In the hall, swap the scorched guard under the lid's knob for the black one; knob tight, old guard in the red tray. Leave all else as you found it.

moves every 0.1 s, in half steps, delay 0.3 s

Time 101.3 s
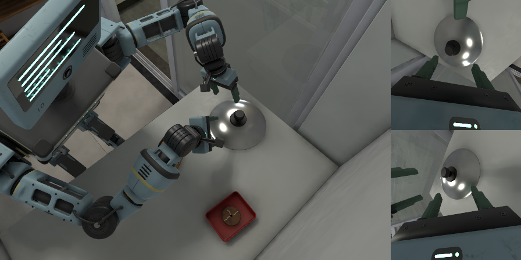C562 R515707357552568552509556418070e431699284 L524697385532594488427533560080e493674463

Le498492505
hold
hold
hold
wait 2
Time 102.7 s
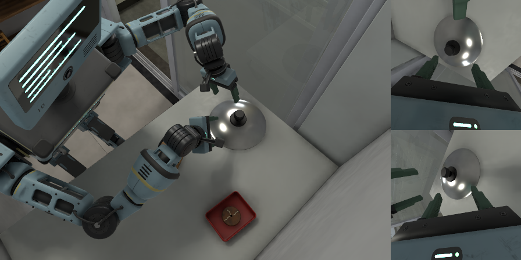C562 R515707357552568552509556418070e431699284 L524697385532594488427533560080e493673463

done
